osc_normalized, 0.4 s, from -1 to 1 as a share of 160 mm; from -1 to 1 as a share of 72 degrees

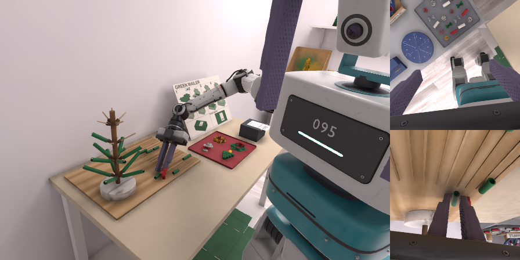R 309 -483 29, 49 52 -70, -62 78 14, 18. L 352 121 502, 0 0 -100, 0 -100 0, 128. Base. Camera 544 249 581, -41 -80 -43, -91 42 8

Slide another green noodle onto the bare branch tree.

[0.003, 0.000, 0.000, -0.002, 0.006, 0.000, 1.00, 0.000, 0.000, 0.000, 0.000, 0.000, 0.000, -1.00, 0.000, 0.000, 0.000]
